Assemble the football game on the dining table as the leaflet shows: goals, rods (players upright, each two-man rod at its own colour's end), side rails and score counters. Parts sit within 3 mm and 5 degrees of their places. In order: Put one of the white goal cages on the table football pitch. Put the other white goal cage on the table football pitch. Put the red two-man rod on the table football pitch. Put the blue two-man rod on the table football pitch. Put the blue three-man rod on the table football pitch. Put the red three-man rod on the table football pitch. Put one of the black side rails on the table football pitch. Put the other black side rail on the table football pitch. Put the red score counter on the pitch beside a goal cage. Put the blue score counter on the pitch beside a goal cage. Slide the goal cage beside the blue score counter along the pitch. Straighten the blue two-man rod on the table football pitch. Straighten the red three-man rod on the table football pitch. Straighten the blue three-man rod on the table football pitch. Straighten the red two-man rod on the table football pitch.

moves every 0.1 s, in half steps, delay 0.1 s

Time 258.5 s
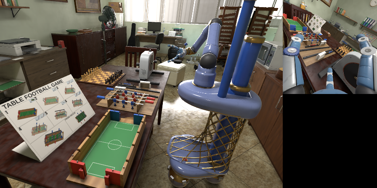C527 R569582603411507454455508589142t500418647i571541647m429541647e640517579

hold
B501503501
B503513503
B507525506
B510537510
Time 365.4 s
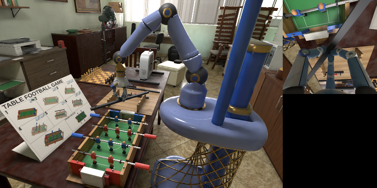C527 R471621462502600498437503578009t500482646i505508642m493508642e530503464

R437498386497460499500
R433500384498460501500
R434500385498460501500
R434500385498460501500
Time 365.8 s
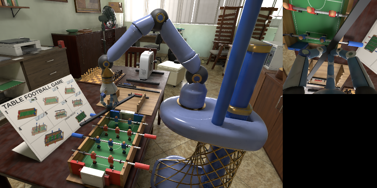C527 R456621435504600498415505552009t500482646i505508642m493508642e516512455

R434500390498460501500i493483491m508484492
R443512401498466501500
R455524422498472501500
R474532455498484501500i494483491
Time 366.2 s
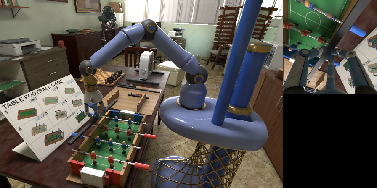C527 R445622415506600499405506530009t500481646i506508642m493507643e507521447

R490532485
R498522501
R501512502i494483492m506484492
hold
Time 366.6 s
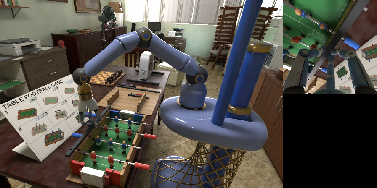C527 R442628409506600499403506523009t500481646i506507642m494507643e503528443

R501502502
hold
Rt500523487i495482492
R500498500
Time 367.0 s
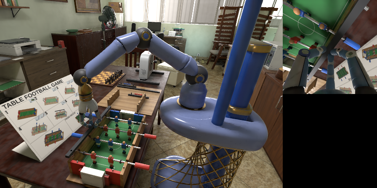C527 R442629409505600498403506523009t500481646i506507642m493507643e503528443

hold
hold
R500504500501498502500i496482492m505484492
R498510501501496502500
R498510501
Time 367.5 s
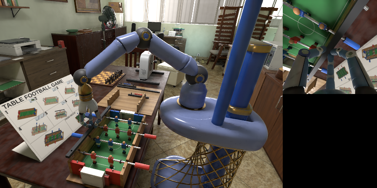C527 R442630409505600499403505522009t500481646i506507642m493507642e502528443

R500506500
R502504499t500524487i496482493m504484493
R500506500
R500508500
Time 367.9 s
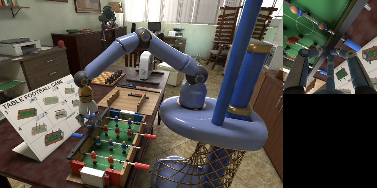C527 R441631409504600499402505522009t500481646i506507643m493507643e502529443

R501508502
R501506502
R500504500e497506504
R500504500e497506504
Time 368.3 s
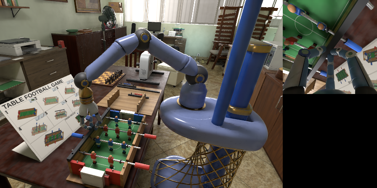C527 R441633409505600499402505522009t500481646i506507643m493507643e502530443

R500504500e499502503
Re498500501
hold
hold
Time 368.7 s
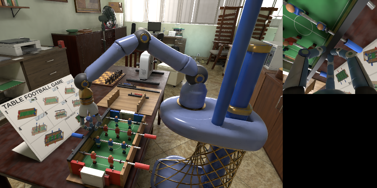C527 R441634409504600499402505522009t500481646i506507643m493507643e501530443

hold
R500500500t500513494i497493497m504494497
R500498500t500499500i499500500m501500500
Ri501500500m499500500
Rt500499500i502500500m498500500
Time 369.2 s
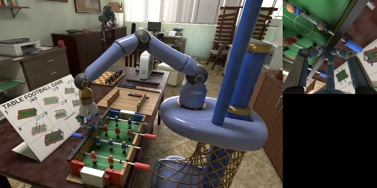C527 R441633409505600499402505522012t500479647i506508643m493507643e501530443

Rt500499500i502501500m498501500
Rt500498500i503501500m497501500
Rt500492500i513505502m488505502
Ri515505503m487505503
R500496500t500499500i509502503m492502503
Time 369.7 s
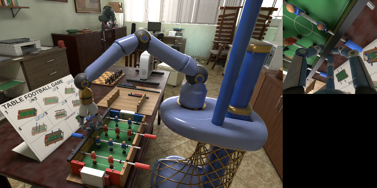C527 R441633409505600499402505522026t500473647i514511644m485511644e501530443

R501474502t500501500i505502502m495502502
R504448507501498502500t500502500i503501501m497501501
R513434534505492504500i502501500
R524436564505484506500
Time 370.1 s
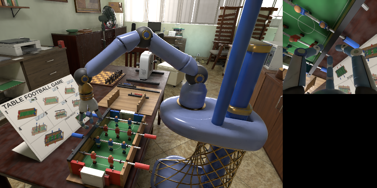C527 R442626410503600500402503520036t500473647i522513647m478513647e503527444

R532460594506474508500
R540486612509470509500
R543498619510468511500e553452556
R543500619510468511500e557458554
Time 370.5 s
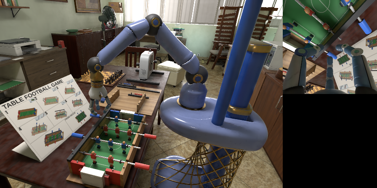C527 R449619431496600505400496502037t500473647i523514647m477513647e514514453

R542500622510468511500e556462548
R542500620512468510500e556466543
R543500619511468508500
R543500619509468509500
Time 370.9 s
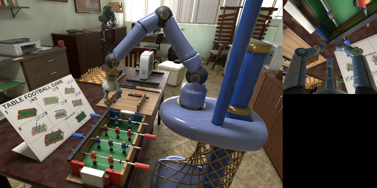C527 R458619460484598510404487474037t500473647i523514647m477513647e529504466

R542500622508468507500
R542500620506468504500
R542500620505468502500
R540498621504468500500
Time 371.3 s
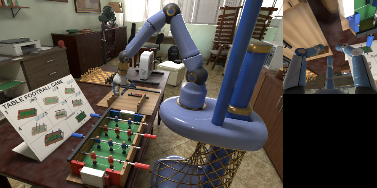C527 R467619485478597509414485452037t500473647i523514647m477513647e540502477

R542500620504468498500
R540500621502468495500e550522580
R540500621503468492500e550530580
R540500621502468490500
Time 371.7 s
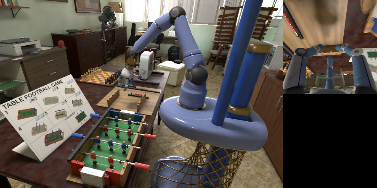C527 R475619508478597506425488435037t500473647i523514647m477513647e548504489

R540500621501468488500
R540498621501468488500
R540500621503468487500
R539500619502468486500
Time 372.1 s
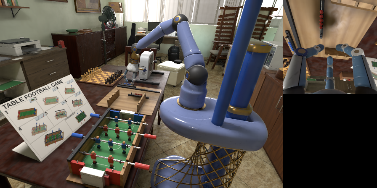C527 R484619537486599502444494417037t500473647i523514647m477513647e558516507

R538500622502468486500
R537504620502470486500
R536524610502472486500
R529546591503474487500
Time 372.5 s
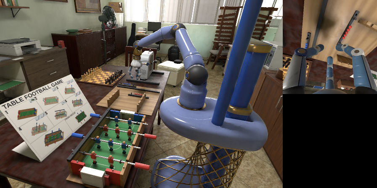C527 R492620559495600499462497408037t500473647i523514647m477513647e558525515

R518570561503482492500e485568532
R508582532503492496500e489560526
R502576513
R498560501
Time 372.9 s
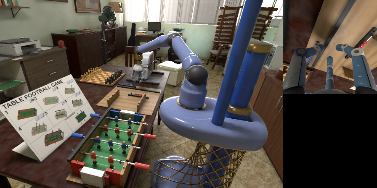C527 R496635571500600499472499404037t500473647i523514647m477513647e555540523

R496536497
R497520499
R499510498
R499504498
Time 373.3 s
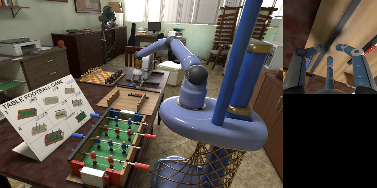C527 R496643570500600500472500404037t500473647i523514647m477513647e554545524

hold
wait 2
R498516501
R498534501
R498540501
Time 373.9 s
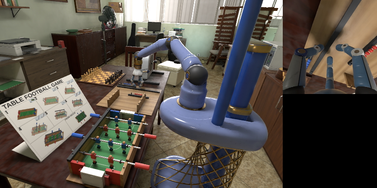C527 R496645570500600500472500404037t500473647i523514647m477513647e553547525

R500536500
R502524499
R500516500
hold
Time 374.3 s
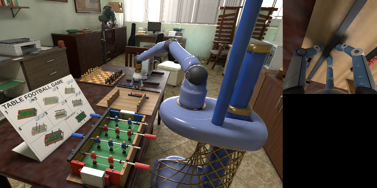C527 R496652570500600500472500404037t500473647i523514647m477513647e552550526

R500502500
hold
hold
Rt500506500i495497500m505497500
Rt500512500i491494500m510494500
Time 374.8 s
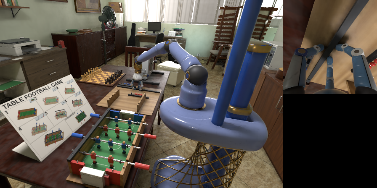C527 R495652570500600500472500404035t500475647i522513647m478513647e552550526

Rt500511500i490494500m510494500
Rt500506498i493496497m508495497
Rt500512493i486491491m515491490
Rt500519488i480486485m521486484
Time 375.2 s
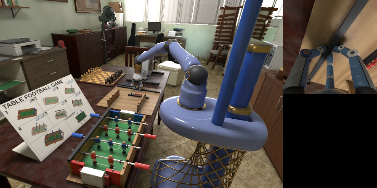C527 R496652570500600500472500404019t500481647i514509646m486509646e552550526

R500486500i481487486m519487485
R500460500t500519489i486487489m514487489
R500428500t500520489m512487490
R499400498
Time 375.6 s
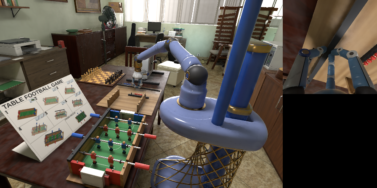C527 R495644571500600500472500404010t500482646i507509642m495509642e553546524

R501388488500502500500i488487490e519440481
R501388470500506500500m511486490
R501414441499514498500
R500456403499524498500
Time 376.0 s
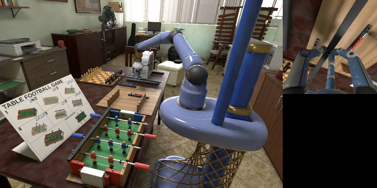C527 R496624567499600501469501405010t500482646i507508642m494509642e556535521

R500488378497530499500
R501500371497532499500
R501500371499532498500
R500500369499534498500i489486490m511485490
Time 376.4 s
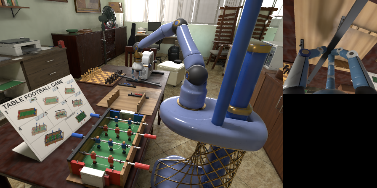C527 R496621538500600502447502415010t500482646i507508642m494509642e558515507

R500500369499532498500e490450445
R499500370498532501500
R500500372498532501500
R500500369499532498500
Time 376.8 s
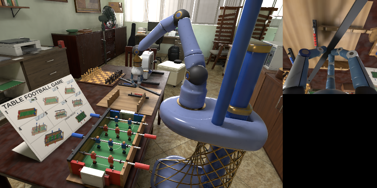C527 R496621511501600502428502430010t500482646i507508642m495508642e555505494

R500500369499532498500i489485490m510484490
R499502370497532499500
R500502372497532499500
R500500372497532499500
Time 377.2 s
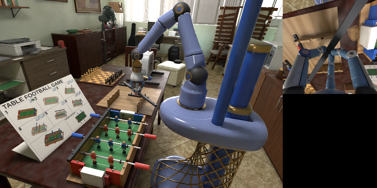C527 R496621488502600502416503446010t500482646i507508642m494508642e551500483

R500500369499534498500
R500500369499534498500
R499500370497532499500i490485490m509484491e477496456
R499500370497532499500e475500461
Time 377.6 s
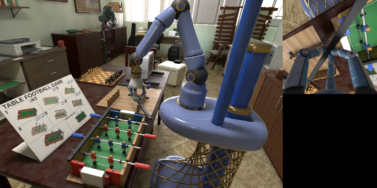C527 R496621457503600502404504471009t500482646i507508642m494508642e545496467

R500500372497532499500
R500500369497532499500
R499500370497532499500
R499500370497532499500
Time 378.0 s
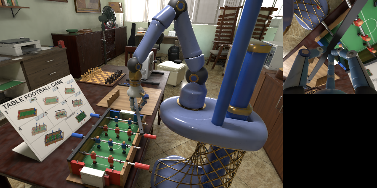C527 R496621430504600501400504494009t500482646i507508642m495508642e539497457

R500500369497532499500
R500500369498532501500i491485491m508484491
R499508384498528501500
R499522406497522499500
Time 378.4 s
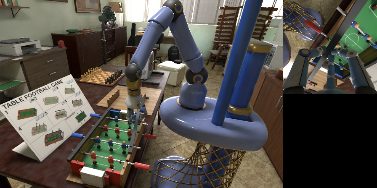C527 R496621407505600500401504514009t500482646i507508642m495508642e534499448

R500532439497516499500
R500532473
R501524493
R499514498i492485491m507484491
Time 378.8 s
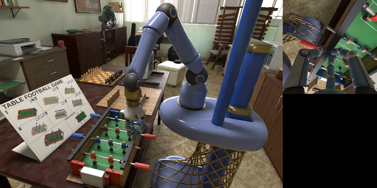C527 R496628396505600499403505523009t500482646i507508642m495508642e526504440

R500506500
R500502500
hold
Rt500521488m506484492
hold
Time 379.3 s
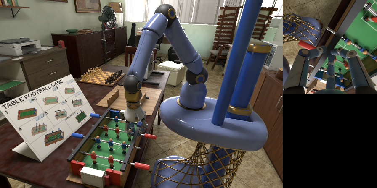C527 R496629396505600499403505523009t500481646i507508642m494508642e525504440

hold
R500504500498502501500
R498508501i493484492
R501508502498502501500
R500504500
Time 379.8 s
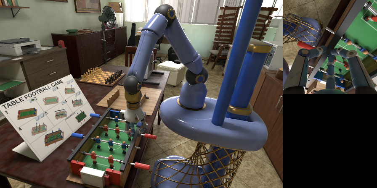C527 R496630396505600498403505524009t500481646i507507642m494507642e525505440

R500504500m505484493
R500506500
R500508500
R500506500
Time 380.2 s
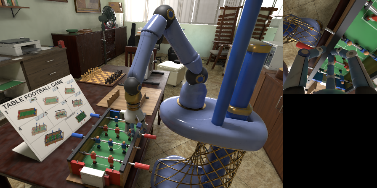C527 R496632396504600497403505524009t500481646i507507642m494507642e524505439

R500506500
R501506502
R501506502
hold
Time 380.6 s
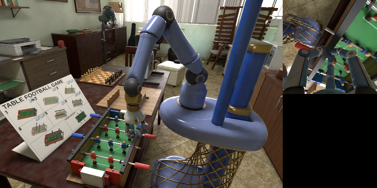C527 R496633396504600498403505524009t500481646i507507642m494507642e523506439

Rt500522488i494484492m504483493
R500500500
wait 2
Rt500512495i496494497m504494497
R502498499t500501500i499500500m501500500
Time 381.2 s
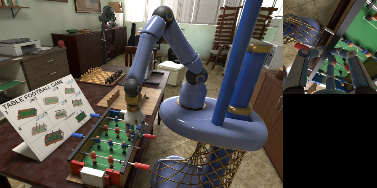C527 R496633396504600498403505524009t500481646i507507642m494507642e523506438

Rt500499500i501500500m499500500
Rt500498500i501500500m498500500
R500500500t500498499i502500499m498500499
Rt500498500i503501500m497501500
Rt500493500i512505502m487505502
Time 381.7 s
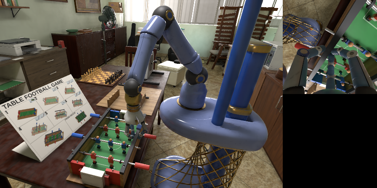C527 R496633396504600497403505524014t500478646i508509643m493509642e523506439

Rt500494501i515505504m484505504
R500490500t500499500i509503503m490503503
R500466500i504501502e515486517
R496442513500504500500i501500501m499500501
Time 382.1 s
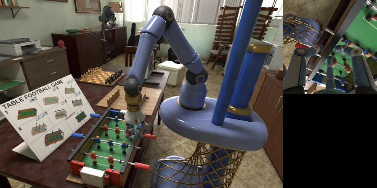C527 R496633396504600497403505524035t500473647i521513646m479513645e523506439

R490432546500514504500
R481442577500524509500i501500500
R474468603499530512500
R467490620500534513500
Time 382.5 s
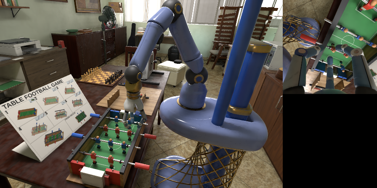C527 R493619408499600497407500536035t500474646i522513646m478513646e537497448

R467500625501538515500
R467500625501538515500
R468500622501538515500
R469500624503538514500
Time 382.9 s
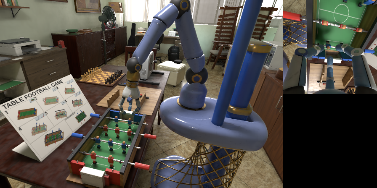C527 R485619434488599498420492560035t500474646i522513646m478513646e543494454

R475498625503538514500
R480498627501538511500
R488500630500540509500
R494500629498542505500
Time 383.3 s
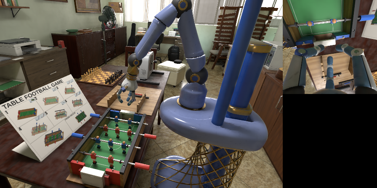C527 R480619461480598502441486579035t500474646i522513646m478513646e545494460

R505500628498542501500e505508545
R512500629497542499500
R520500627495544496500
R528498625494544492500
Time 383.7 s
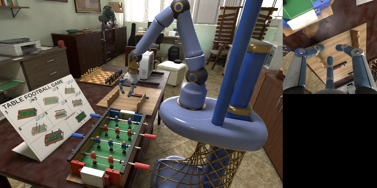C527 R481619488480598506468488594035t500474646i522513646m478513646e546497470

R534498624495542489500
R540500621494542488500
R542500620492542488500
R542506618492542488500
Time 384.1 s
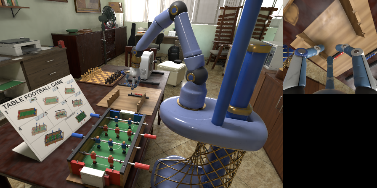C527 R488619511489599505494494600035t500474646i522513646m478513646e545499478

R540522612492540488500e488540565
R532544594495532489500e482548565
R521568563496522493500e474550558
R509578531498512496500e471546544
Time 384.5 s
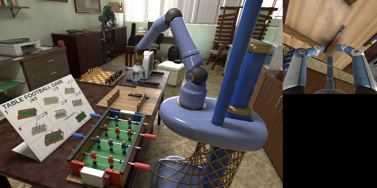C527 R497626536499600500524500597035t500474646i522513646m478513646e541510494

R504572512e475538531
R500554500e482528518
R498532496e491516509
R499516498
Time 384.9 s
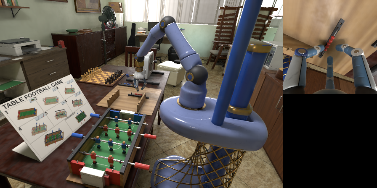C527 R498638539500600499528501596035t500474646i522513646m478513646e538516499

R500508500
R500504500
hold
hold
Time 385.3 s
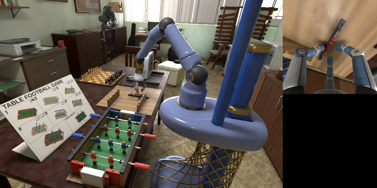C527 R498641538500600500528501596035t500474646i522513646m478513646e537518500

R500518500
R501538502
R501548502
R500542500
